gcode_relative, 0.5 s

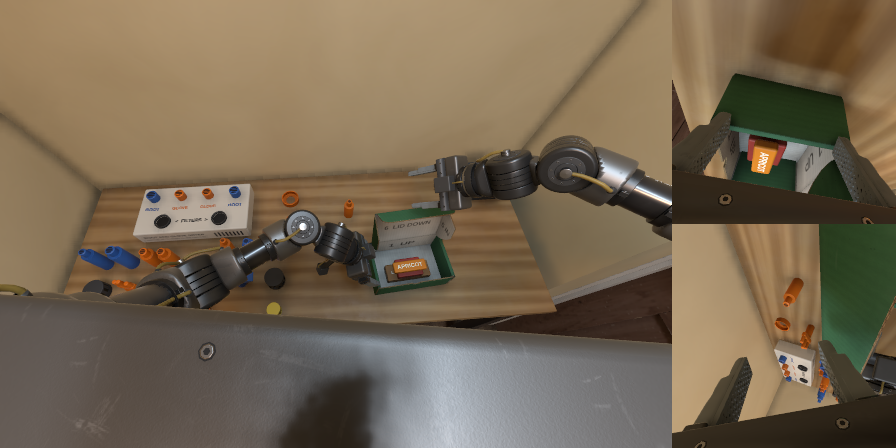R 518 -160 271, 31 62 -72, -84 -18 -51, 65. L 391 -73 82, 11 -48 -87, 98 22 0, 99. Base. Head 4 62. Camera 112 5 834, 47 3 -88, 7 -100 0

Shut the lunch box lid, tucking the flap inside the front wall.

T1 G91 G1 X-49.7 Y-9.5 Z-24.2 A-4.6 B4.6 C-1.4 S65.5
